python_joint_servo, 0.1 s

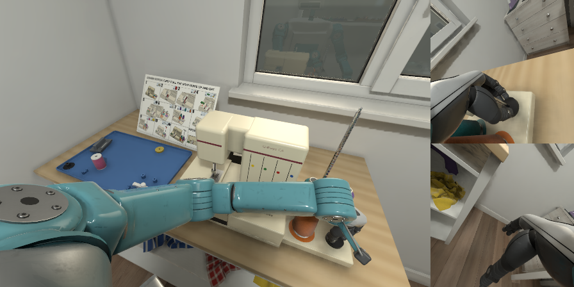R joints -23 38 1 114 20 -43 20, 341 -361 678, 0 0 -100, 100 0 0, 96, tips 15 -12 123, 21 106 124, 4 106 125. L joints 58 11 -59 93 25 -78 38, 541 -17 855, 1 0 -100, -91 41 -1, 20, tips 15 -30 124, 24 -64 125, 7 -64 125. Torso joints 272. Base. Head 43 37. Camera 145 59 1341, 59 54 -60, 68 -74 0
right.servo_j([-0.406, 0.658, 0.020, 1.993, 0.354, -0.748, 0.354])
right.gripper.move(0.096)
right.move_thumb(0.015, -0.012, 0.123)
right.move_index(0.021, 0.106, 0.124)
right.move_middle(0.004, 0.106, 0.125)
left.servo_j([1.005, 0.191, -1.036, 1.618, 0.436, -1.363, 0.664])
left.gripper.move(0.020)
left.move_thumb(0.015, -0.030, 0.124)
left.move_index(0.024, -0.064, 0.125)
left.move_middle(0.007, -0.064, 0.125)
torso.move(0.272)
base.move(0.000, 0.000, 0.000)
head.move(0.744, 0.644)

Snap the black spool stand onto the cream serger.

right.servo_j([-0.404, 0.659, 0.020, 1.992, 0.355, -0.749, 0.353])
left.servo_j([0.998, 0.192, -1.041, 1.611, 0.431, -1.354, 0.663])
left.move_thumb(0.015, -0.029, 0.125)
left.move_middle(0.007, -0.065, 0.125)
